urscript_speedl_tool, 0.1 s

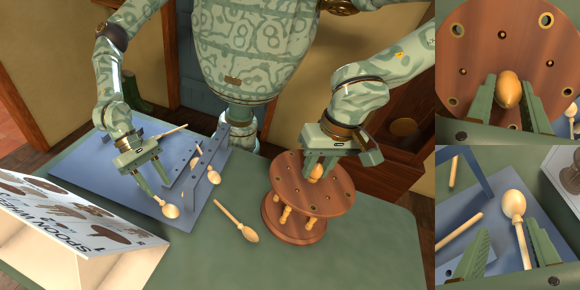R -121 528 384, 54 71 -45, -64 0 -77, 44. L 242 400 347, 0 100 0, -100 0 -6, 28. Camera 581, 4 69 72, 100 -6 0

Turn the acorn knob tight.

speedl(in_tool([0.000, 0.000, 0.000, 0.00, 0.00, 0.00]), a=5) # right
rq_move(153) # right
speedl(in_tool([-0.002, -0.001, 0.004, -0.05, 0.00, 0.10]), a=5) # left
rq_move(254) # left
